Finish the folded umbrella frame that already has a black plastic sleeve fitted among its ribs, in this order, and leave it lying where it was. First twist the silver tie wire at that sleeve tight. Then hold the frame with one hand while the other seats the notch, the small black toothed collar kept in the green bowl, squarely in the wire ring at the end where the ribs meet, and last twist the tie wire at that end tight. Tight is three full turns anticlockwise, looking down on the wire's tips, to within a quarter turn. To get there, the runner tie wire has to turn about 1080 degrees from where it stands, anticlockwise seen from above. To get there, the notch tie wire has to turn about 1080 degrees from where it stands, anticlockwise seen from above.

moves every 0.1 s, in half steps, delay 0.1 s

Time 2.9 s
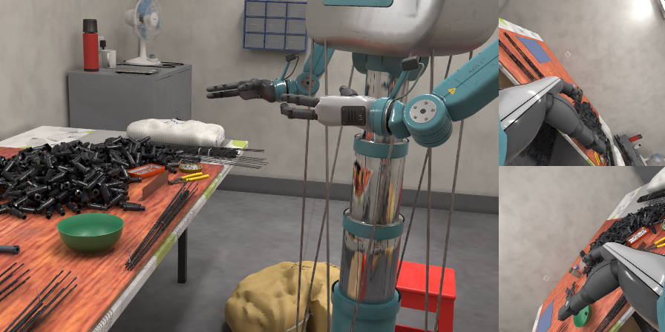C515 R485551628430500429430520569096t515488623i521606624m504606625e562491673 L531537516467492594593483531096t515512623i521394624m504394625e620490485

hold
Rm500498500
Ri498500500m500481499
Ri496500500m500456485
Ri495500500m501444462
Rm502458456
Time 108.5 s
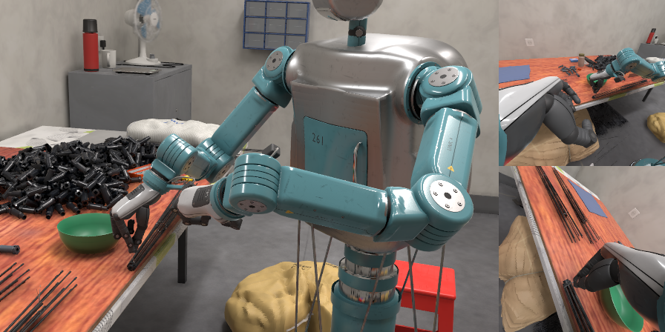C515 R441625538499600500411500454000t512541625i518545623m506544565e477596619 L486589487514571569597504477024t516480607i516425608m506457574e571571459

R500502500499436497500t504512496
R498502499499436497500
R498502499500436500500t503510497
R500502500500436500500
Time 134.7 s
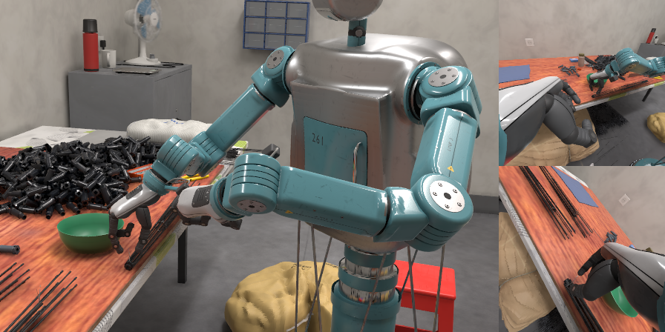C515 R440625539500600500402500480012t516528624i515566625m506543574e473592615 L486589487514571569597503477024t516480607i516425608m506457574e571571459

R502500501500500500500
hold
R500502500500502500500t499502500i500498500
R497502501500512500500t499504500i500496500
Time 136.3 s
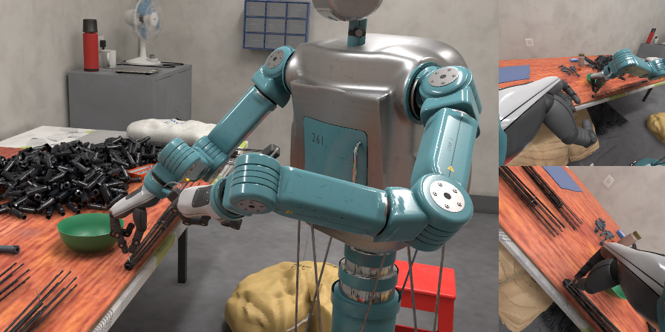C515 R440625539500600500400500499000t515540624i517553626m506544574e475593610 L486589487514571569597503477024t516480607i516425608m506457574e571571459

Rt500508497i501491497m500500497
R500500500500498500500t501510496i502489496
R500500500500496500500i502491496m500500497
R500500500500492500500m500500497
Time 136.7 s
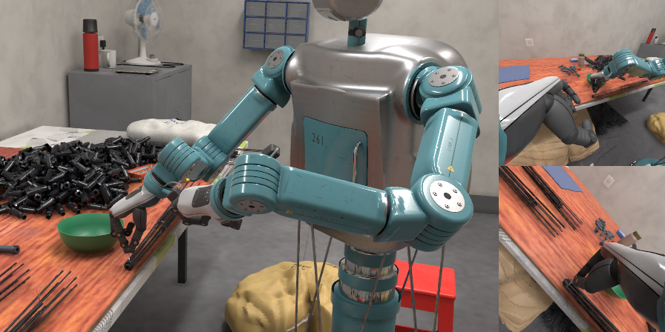C515 R440625539500600500400500499000t516542624i517550625m506544572e475593610 L486589487514571569597503477024t516480607i516425608m506457574e571571459

R500502500500488500500i501491496m500500497
R500502500500480500500i501491497m500500497
R500500500500470500500m500500497
R500500500500454500500m500500497e480486544
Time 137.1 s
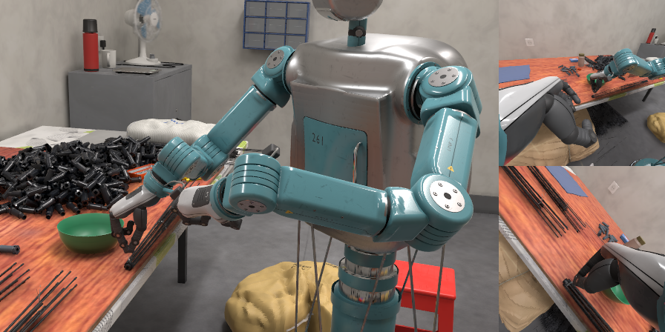C515 R440625539500600500401500489000t516543623i517550625m506544568e474593613 L486589487514571569597503477024t516480607i516425608m506457574e571571459

R498502499500442500500m500500497
R498502499499438497500m500500497
R500502500499436497500m500501498
R500502500498436499500m500501498
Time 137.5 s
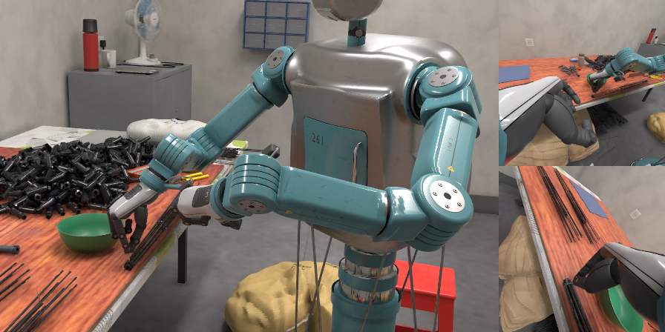C515 R440625539500600500415500447000t516543623i517550625m506544564e469588625 L486589487514571569597504477024t516480607i516425608m506457574e571571459

R500500500500436500500
R500502500500436500500
R498502499500436500500i502490496
R498500499499438497500
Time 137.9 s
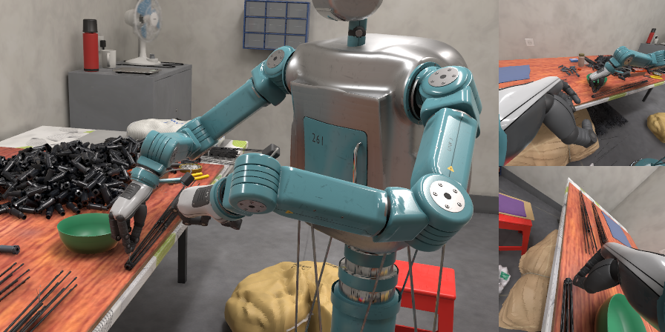C515 R440625539499600500443500418000t516543623i517550625m506545563e466584630 L486589487514571569597503477024t516480607i516425608m506457574e571571459

R500500500499438497500
R500502500500436500500t500509497
R500502500500436500500
R500502500500436500500
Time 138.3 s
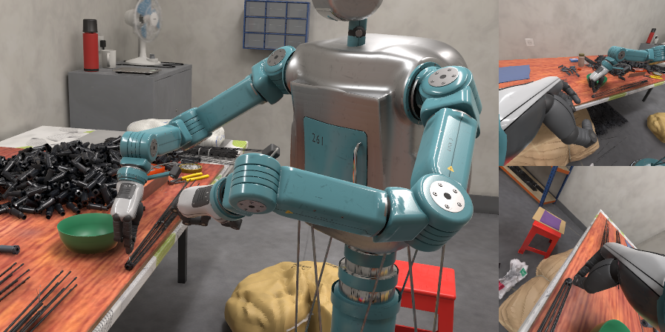C515 R440625539500600500487500401000t516543623i517550625m506545563e462578631 L486589487514571569597503477024t516480607i516425608m506457574e571571459

R500502500500436500500
R501500498500436500500
R501500498500438500500
R500502500500444500500
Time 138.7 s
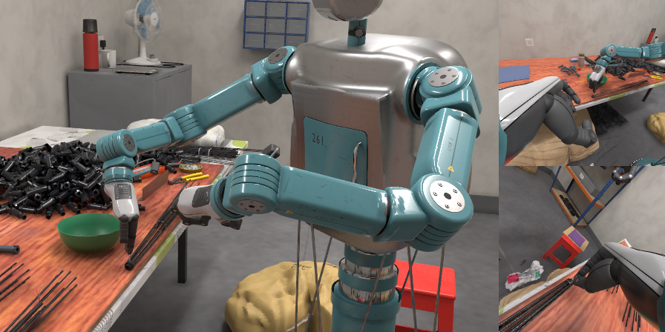C515 R440625538500600500538500408000t516543624i517550625m506545563e459575622 L486589487514571569597503477024t516480607i516425608m506457574e571571459

R500502500500452500500
R500502500500464500500
R500500500502476501500
hold
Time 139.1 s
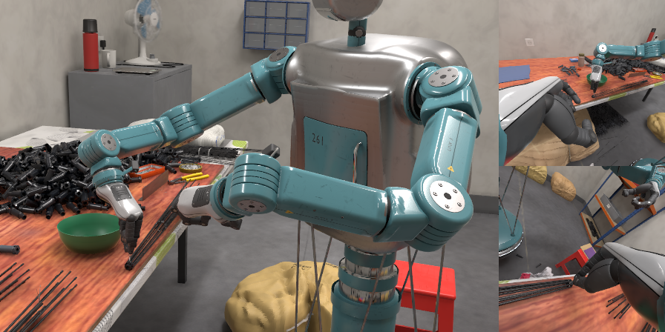C515 R440625538500600499564499423000t516543624i517550625m506545563e458573615 L486589487514571569597503477024t516480607i516425608m506457574e571571459

hold
R500502500500500500500
hold
hold
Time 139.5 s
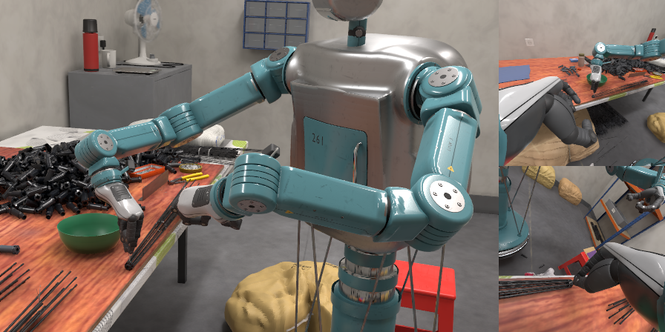C515 R440625538500600500567500426000t515543624i517550625m506545563e458573613 L486589487514571569597503477024t516480607i516425608m506457574e571571459

Rt500506498i500494497m500500503
Rt500501500i500500499m500499506
R500502500500502500500t500497501i500504501m500498507
R500500500500504500500t500493501i499508501m500500506
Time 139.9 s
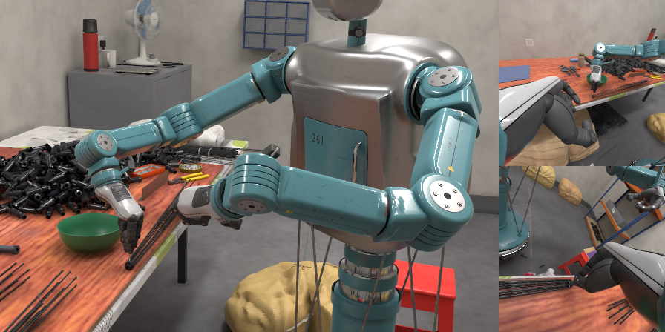C515 R440625538500600500567500426000t515543624i517550625m506544565e458573613 L486589487514571569597503477024t516480607i516425608m506457574e571571459

R500500500500506500500t500490500i499509500m500500504
R500500500500510500500t500486500i498513500m500500503
R500500500500520500500t500491500i499510500m500500502
R498500499500532500500m500500502
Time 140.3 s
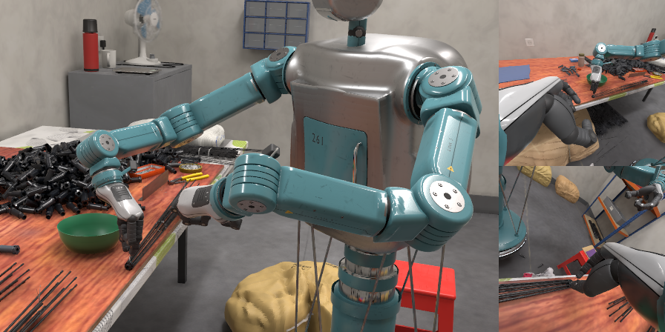C515 R440625538500600500562500422007t515531624i516562625m506543572e458574616 L486589487514571569597503477024t516480607i516425608m506457574e571571459

R497500501500556500500e504506554
R497500501499578502500
R501500503500590500500m500500501
R502500501498592499500
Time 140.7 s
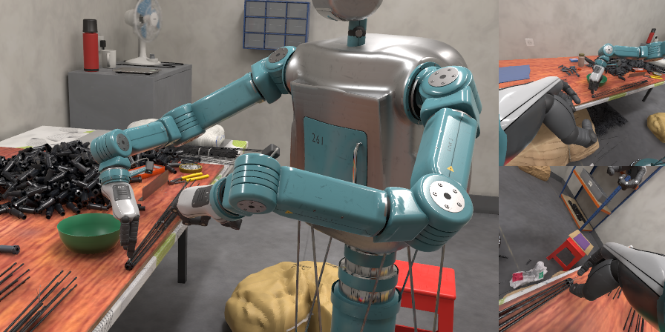C515 R439625539499600501529501404012t515528624i516566625m506544574e459575625 L486589487514571569597503477024t516480607i516425608m506457574e571571459

R502502501498592499500
R500500500498592499500
R498498499500594500500
R498500499500594500500
